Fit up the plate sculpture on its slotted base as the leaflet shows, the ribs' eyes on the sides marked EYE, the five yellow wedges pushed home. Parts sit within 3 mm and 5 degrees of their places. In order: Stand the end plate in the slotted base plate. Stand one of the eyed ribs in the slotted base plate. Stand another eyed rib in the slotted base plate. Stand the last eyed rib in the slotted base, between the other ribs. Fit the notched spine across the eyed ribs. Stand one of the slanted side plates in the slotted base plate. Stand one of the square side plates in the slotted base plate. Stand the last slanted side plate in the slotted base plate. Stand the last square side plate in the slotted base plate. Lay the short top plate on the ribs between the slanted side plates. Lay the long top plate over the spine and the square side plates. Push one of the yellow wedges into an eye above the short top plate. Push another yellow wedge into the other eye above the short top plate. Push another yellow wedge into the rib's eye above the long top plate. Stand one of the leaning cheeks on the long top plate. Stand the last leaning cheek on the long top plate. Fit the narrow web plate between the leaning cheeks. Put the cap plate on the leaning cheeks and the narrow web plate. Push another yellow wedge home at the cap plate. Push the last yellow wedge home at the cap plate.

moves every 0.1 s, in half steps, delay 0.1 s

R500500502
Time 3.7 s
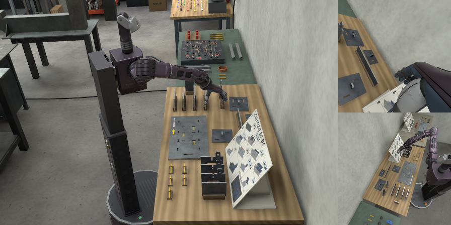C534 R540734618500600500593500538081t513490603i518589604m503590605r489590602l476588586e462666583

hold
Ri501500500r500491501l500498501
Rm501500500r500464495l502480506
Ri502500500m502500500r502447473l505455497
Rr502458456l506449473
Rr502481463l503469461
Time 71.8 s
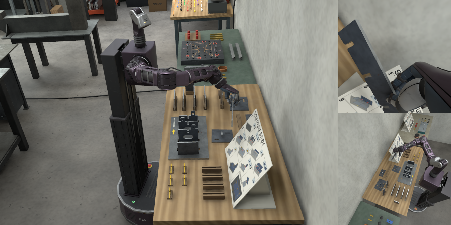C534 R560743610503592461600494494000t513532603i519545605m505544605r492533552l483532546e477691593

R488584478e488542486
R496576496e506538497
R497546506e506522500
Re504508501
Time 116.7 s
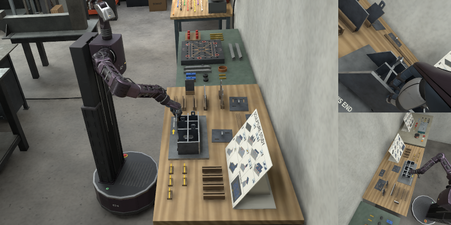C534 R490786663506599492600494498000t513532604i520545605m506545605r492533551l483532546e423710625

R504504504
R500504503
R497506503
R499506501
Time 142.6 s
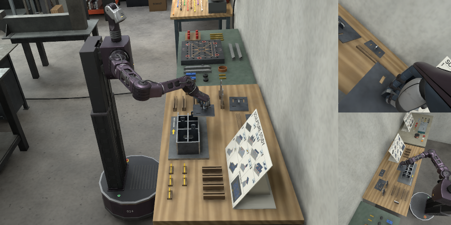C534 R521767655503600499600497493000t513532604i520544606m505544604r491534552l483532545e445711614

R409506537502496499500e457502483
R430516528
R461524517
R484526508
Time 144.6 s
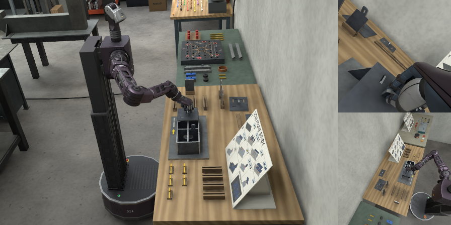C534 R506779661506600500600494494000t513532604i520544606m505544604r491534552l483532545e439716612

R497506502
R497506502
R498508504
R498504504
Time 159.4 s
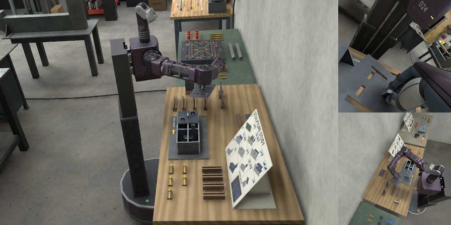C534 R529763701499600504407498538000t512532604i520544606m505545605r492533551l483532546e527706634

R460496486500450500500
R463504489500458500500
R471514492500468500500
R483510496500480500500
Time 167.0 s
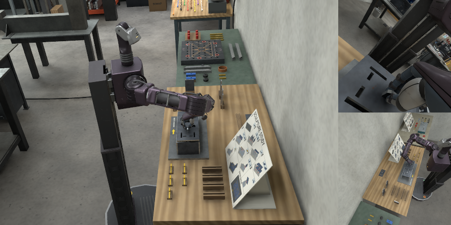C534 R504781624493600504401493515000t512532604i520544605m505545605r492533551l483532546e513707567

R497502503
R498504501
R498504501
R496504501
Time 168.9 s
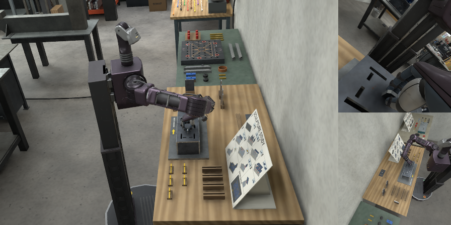C534 R504783624493600504402492515013t512526604i520551606m506552605r492533551l483532546e513709568

R500458500500504500500t501500500r500501503l500501502
R505448496500518500500r500500502l500501502
R513446490499536498500
R518462486499548498500r500500501
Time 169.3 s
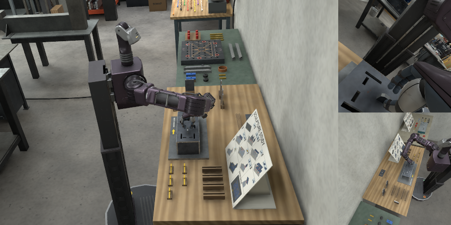C534 R505775624493600505403492523018t513524604i520555606m506555605r492534555l482533549e510704562

R520478485499552498500e465486450
R520492485498554501500e468488459
R520498485498554501500
R520500485499554498500
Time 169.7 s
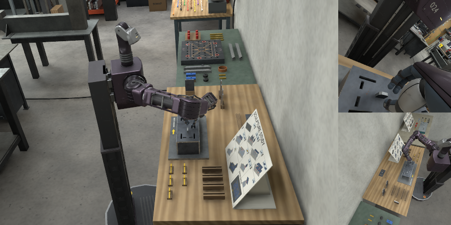C534 R509771620496600506418493556018t513524604i520555606m506555605r492534555l482533550e504702553

R520500485499554498500
R520498485497554499500
R522498485497552499500
R522498485497552499500e463494467
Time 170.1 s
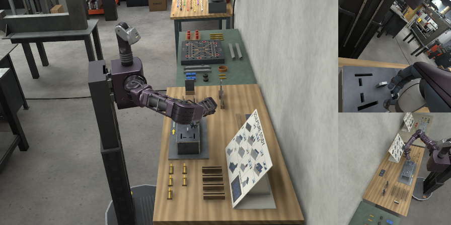C534 R514771617499600506444494583018t513524604i520555606m506555605r492534555l482533550e496703545

R520500485497554499500
R521500487498554501500
R521500487500554500500e462510470
R522498485499554498500
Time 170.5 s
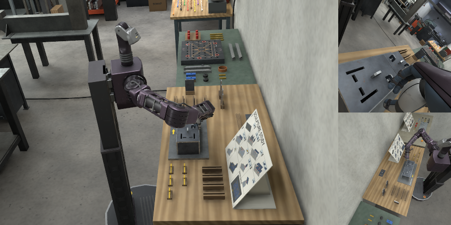C534 R519771614501600505483496598018t513524604i520555606m506555605r492534555l482533550e489703540

R520498485497554499500
R521498487498554501500e470506480
R521500487498554501500
R522500485498554501500
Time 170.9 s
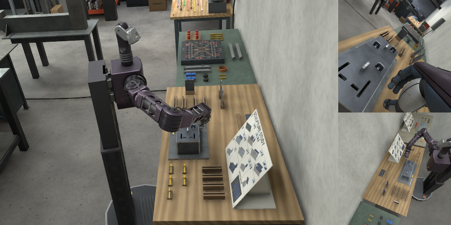C534 R523771611502600503516497599018t513524604i520555606m506555605r492534555l482533550e484704536

R522498485498554501500
R523498487498554501500
R523500487498554501500
R523500487501554502500
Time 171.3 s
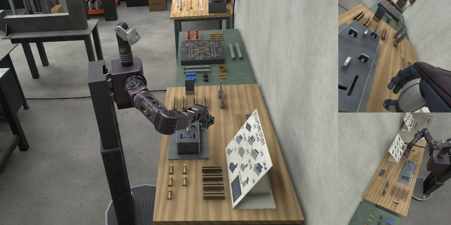C534 R527771607502600501551498586018t513524604i520555606m506555605r492534555l482533550e481705535

R523500487501556502500
R523498487498556501500
R523498487498556501500
R523500487500554500500
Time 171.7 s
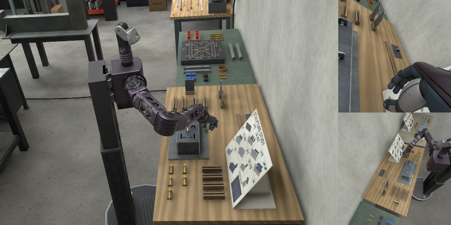C534 R532771604501600500579499561018t513524604i520555606m506555605r492534555l482533550e481706535

R521500487501550502500
R514500492501534502500
R506498498
hold
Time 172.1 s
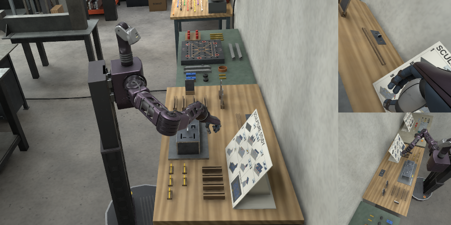C534 R536771601500600500593500536018t513524604i520555606m506555605r492534555l482533550e483707536

hold
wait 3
R501502502
hold
hold
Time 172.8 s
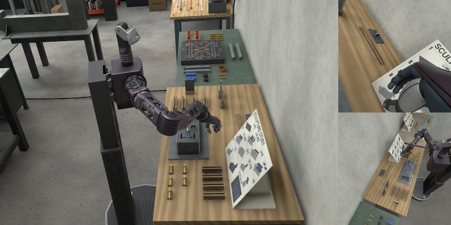C534 R536771601500600500593500536018t513524604i520555606m506555605r492534555l482533550e483707536

hold
hold
B496505494
B488514482
B480525470
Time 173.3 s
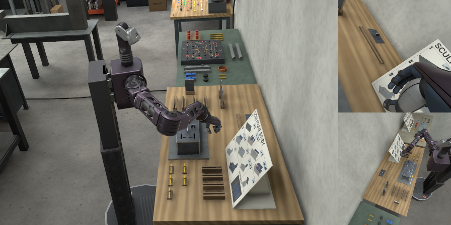C534 R535771600500600500594500535018t513524604i520555606m506555605r492534555l482533550e478707537

R488492507 B474534460
B469541451
B466547445
B464550442
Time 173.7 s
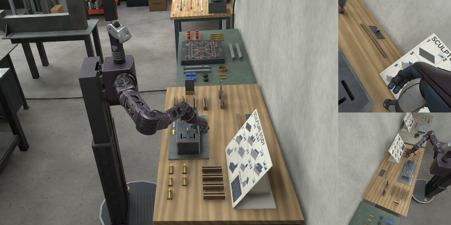C534 R510771600500600500598500520018t513524604i520555606m506555605r492534555l482533550e447707545

B463550440
B464548442
B467544448
B471538455
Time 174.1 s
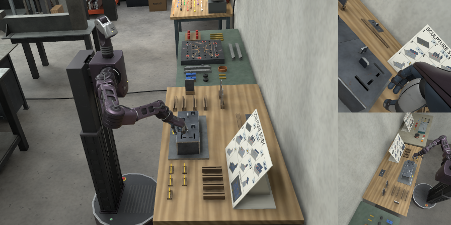C534 R482770604500600500600500502018t513524604i520555606m506555605r492534555l482533550e411707560

B478530464
B485520475
B492510487
hold
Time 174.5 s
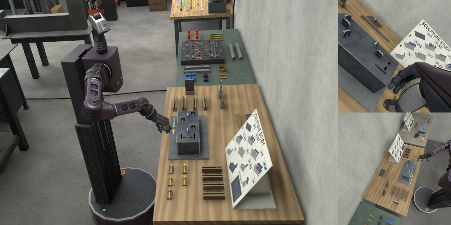C534 R471770608500600500600500494018t513524604i520555606m506555605r492534555l482533550e396707570

hold
hold
hold
hold
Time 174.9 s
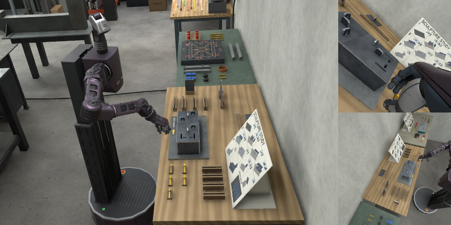C534 R471771606500600500600500494018t513524604i520555606m506555605r492534555l482533550e396707569

hold
hold
hold
R519508483
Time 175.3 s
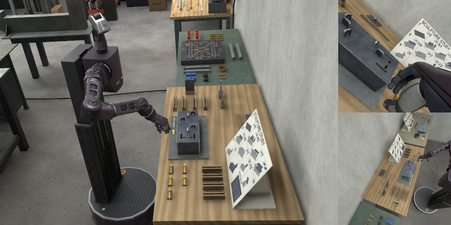C534 R471771607500600500600500494018t513524604i520555606m506555605r492534555l482533550e396707569

R540518461
R557536441
R566554431
R571568426
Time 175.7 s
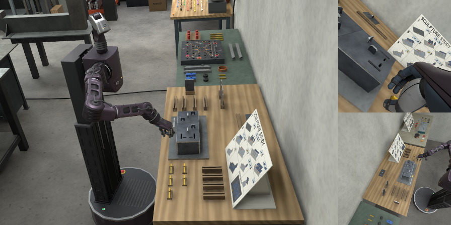C534 R481777597500600500600500495018t513524604i520555606m506555605r492534555l482533550e402708570

R571576426
R564580434e575522522
R554580444e574524527
R539570460e559526526
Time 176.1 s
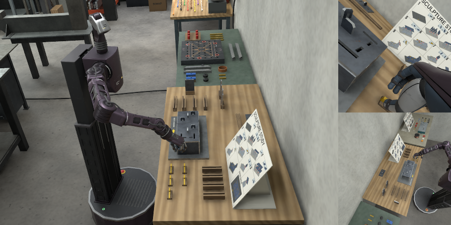C534 R494793583500600501600500495018t513524604i520555606m506555605r492534555l482533550e416712574

R524556475e539530520
R510532490
hold
hold
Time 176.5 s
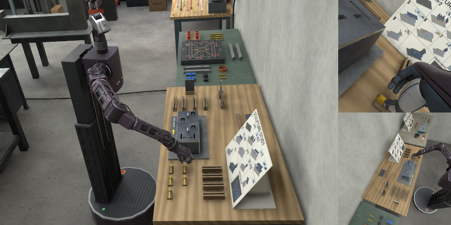C534 R497801579500600500600500494018t513524604i520555606m506555605r492534555l482533550e422716577

hold
hold
R497512503
R496524504499498501500
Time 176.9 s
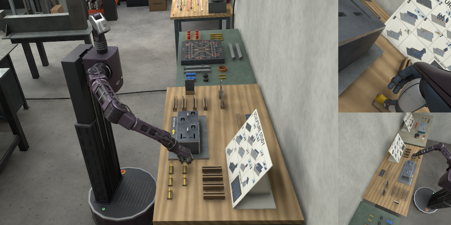C534 R497801579500600500600500494018t513524604i520555606m506555605r492534555l482533550e422717577

R496530504
R497526503
R499514501
hold
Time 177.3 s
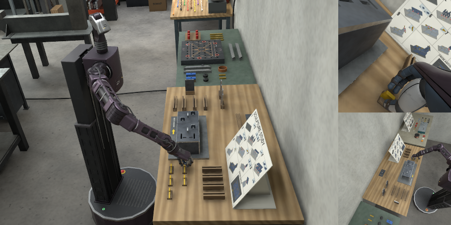C534 R497807579499600500600501495018t513524604i520555606m506555605r492534555l482533550e423720579

hold
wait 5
Rt500505500i500494500m500495500
hold
Rt500505500i500493500m500494500
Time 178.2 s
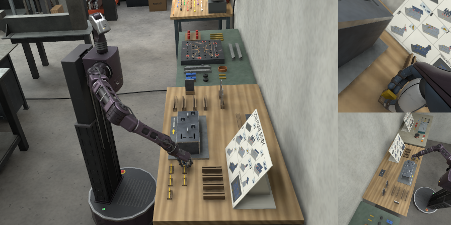C534 R497807579499600500600501495013t513527605i520552606m506552605r492534555l482533550e423720579

Rt500505500i500493500m500494500
Rt500504500i500493500m500494500
Rt500500499i499496499m499494500
Rt501511496i498494497m499496497
